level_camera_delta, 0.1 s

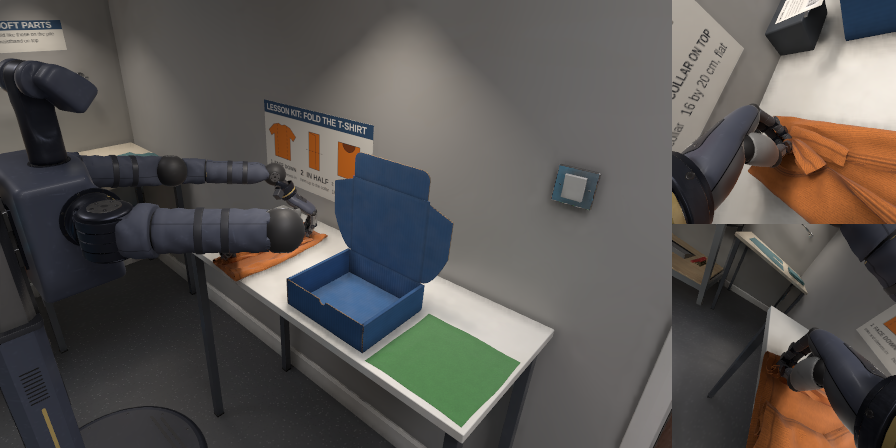R -326 704 1184, -15 96 22, -53 -27 81, 0, tips 13 50 120, 19 57 126, 4 57 126, -13 50 121, -28 52 109. L -100 697 1347, -8 100 0, -99 -8 -6, 0, tips 17 -47 121, 21 -61 126, 4 -53 124, -12 -51 122, -28 -53 109. Base. Camera 1549, 1 44 90, 100 -1 0

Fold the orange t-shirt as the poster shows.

R494500505t506520489i501480491m501489495r500501500l500501500 L493501506500500500500t503475486i500521491m501507497r500500500l500500500 B500500500
